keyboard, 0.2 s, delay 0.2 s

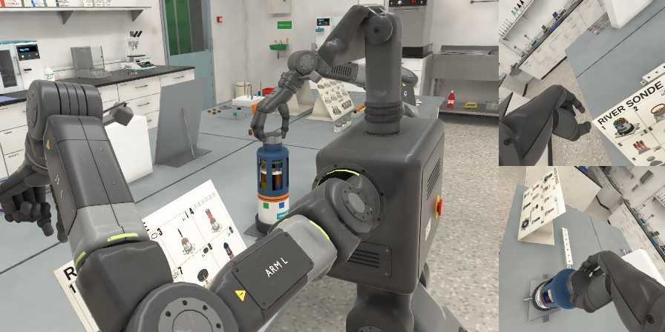R 57 325 1132, 1 100 0, -92 1 -40, 47, tips 15 16 124, 21 79 125, 3 78 126, -12 70 122, -27 73 109. L -303 294 545, 0 100 0, 85 0 -52, 9, tips 15 -30 124, 15 -65 125, 6 -43 74, -10 -40 66, -22 -39 60. Base. Camera 626, -1 34 94, 100 3 0

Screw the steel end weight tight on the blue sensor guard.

R> e21 x14
